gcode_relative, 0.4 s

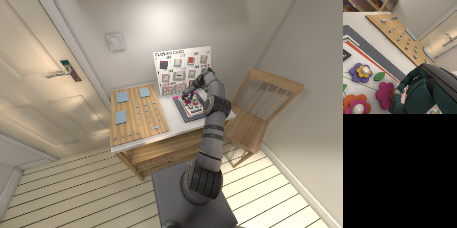R 546 -150 26, 1 4 -100, 16 99 4, 1, tips 15 28 90, 15 47 92, 6 37 56. Base. Head -18 50. Camera 13 134 578, 61 -20 -77, -31 -95 0

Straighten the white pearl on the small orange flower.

G91 G1 X2.3 Y-0.2 Z-0.8 A0.0 B0.0 C0.0 S0.4
